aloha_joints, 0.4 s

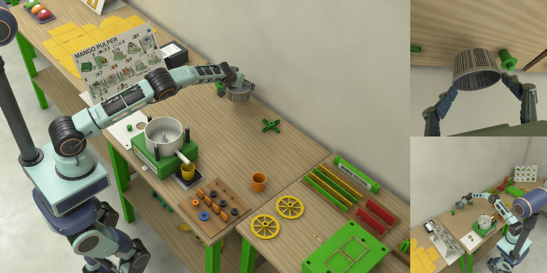R joints 14 71 25 51 2 24 138, 872 40 911, 62 29 -73, -45 89 -3, 116. Torso joints 383. Base. Camera -288 -1111 2264, 44 53 -72, 77 -64 0
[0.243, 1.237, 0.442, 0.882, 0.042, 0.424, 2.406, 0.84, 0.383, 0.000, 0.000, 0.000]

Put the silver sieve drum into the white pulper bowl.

[0.407, 1.017, 0.572, 1.146, -0.056, 0.677, 2.151, 0.78, 0.383, 0.000, 0.000, 0.000]
